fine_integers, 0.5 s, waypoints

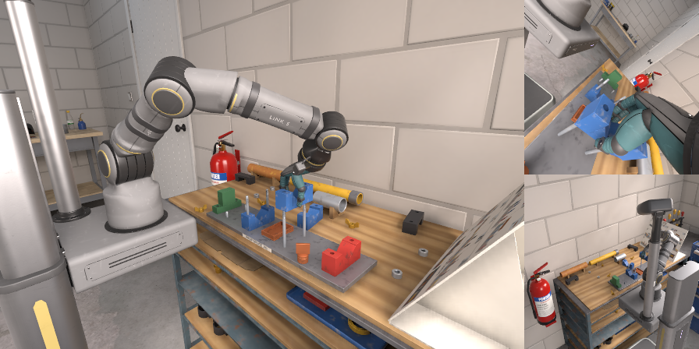R 360 -263 147, 5 5 -100, 13 99 5, 31, tips 12 15 104, 17 57 105, 3 60 105. Base. Camera -130 -712 411, 63 72 -28, 75 -66 -4
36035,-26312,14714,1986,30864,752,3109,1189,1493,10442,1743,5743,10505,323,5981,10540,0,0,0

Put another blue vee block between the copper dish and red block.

36034,-26244,13902,2057,30827,801,1646,1291,3907,9843,1714,4411,10074,356,5007,10227,-1,1,1
